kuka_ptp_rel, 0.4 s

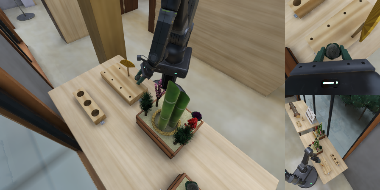R joints 14 36 122 86 -26 138, 354 -175 111, 26 -51 -82, -89 -45 0, 50. Torso joints 452. Camera 880 38 736, -55 -19 -82, -33 95 0

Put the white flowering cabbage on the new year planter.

PTP_REL {A1 4.54, A2 -9.82, A3 -0.31, A4 18.08, A5 1.16, A6 -24.35}
GRIP(37.2)
